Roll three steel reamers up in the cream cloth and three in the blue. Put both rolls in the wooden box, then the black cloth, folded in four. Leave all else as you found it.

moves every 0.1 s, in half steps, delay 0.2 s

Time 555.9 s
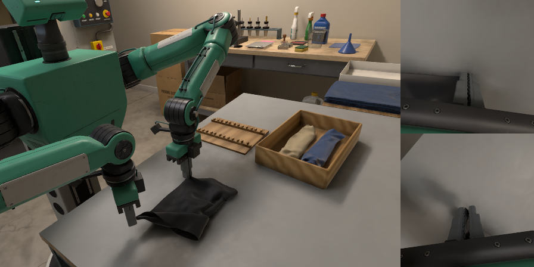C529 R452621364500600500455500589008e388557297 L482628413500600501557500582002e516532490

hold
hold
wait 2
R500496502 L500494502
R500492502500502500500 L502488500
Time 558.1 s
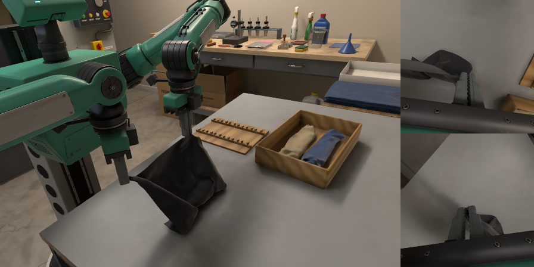C529 R454584364500600499462500593008e387541300 L485586412500600500557500582002e509515501

R494436508 L494436508e488480511
R492434510 L492434510e487478513
R490434511500502500500 L489436513e486478511
R490434511 L488434511e484478512
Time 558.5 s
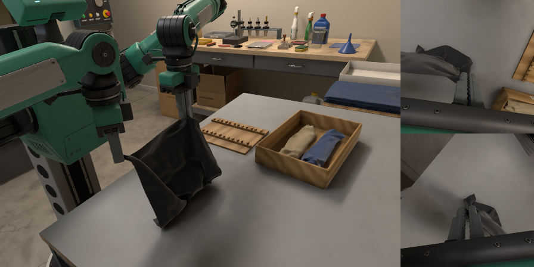C529 R453572365500600500463500593008e387535302 L484574413500600500557500582002e506510504

R490436511500502500500 L488434511
R491436513500502500500e501466514 L490434511
R490434511 L491434513
R490434511498502500500 L489436513
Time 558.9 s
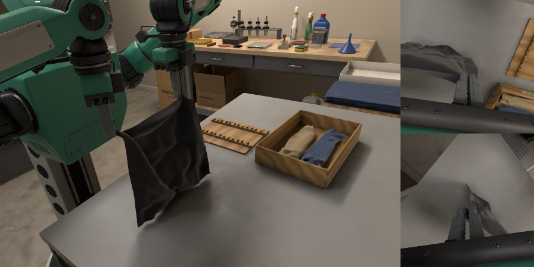C529 R451557368500600500465500594008e387528304 L482558416500600500557500582002e502505506

R490442511 L488442511
R492450510500502500500 L492450508
R494464508 L493464506e488488503
R495478505500502500500 L495478505e490490502
